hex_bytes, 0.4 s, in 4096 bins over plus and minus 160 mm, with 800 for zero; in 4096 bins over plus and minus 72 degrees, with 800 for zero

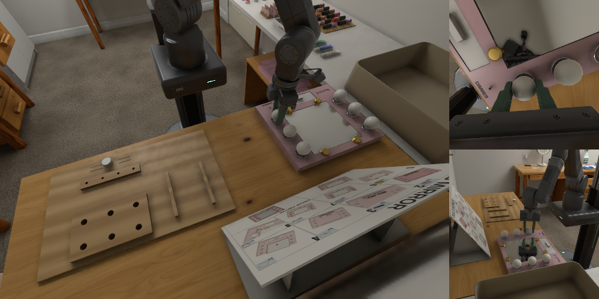R 158 496 496, -1 100 0, 8 0 -100, 38. Base. Camera 553, -2 81 59, 100 3 0

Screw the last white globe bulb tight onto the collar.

7FF7FB7F88037FEA88B49800800800
